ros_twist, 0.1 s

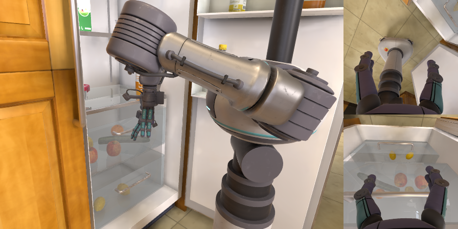R 366 -354 631, 23 -14 -96, 47 88 -1, 80, tips 0 -47 95, 8 44 97, -8 45 97. L 273 -41 789, 0 0 -100, 0 -100 0, 83, tips 0 50 96, 8 -49 97, -8 -49 97. Camera 173 512 1003, 7 -95 -30, -100 -9 4

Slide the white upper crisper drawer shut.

right_twist: {linear: {x: -0.076, y: 0.051, z: 0.037}, angular: {x: 0.00, y: 0.00, z: 0.00}}
right_gripper: {position: 0.083}
right_thumb: {thumb_x: 0.000, thumb_y: 0.000, thumb_z: 0.000}
right_index: {index_x: 0.000, index_y: 0.000, index_z: 0.000}
right_middle: {middle_x: 0.000, middle_y: 0.000, middle_z: 0.000}
left_twist: {linear: {x: 0.000, y: 0.000, z: 0.000}, angular: {x: 0.00, y: 0.00, z: 0.00}}
left_gripper: {position: 0.083}
left_thumb: {thumb_x: 0.000, thumb_y: 0.000, thumb_z: 0.000}
left_index: {index_x: 0.000, index_y: 0.000, index_z: 0.000}
left_middle: {middle_x: 0.000, middle_y: 0.000, middle_z: 0.000}
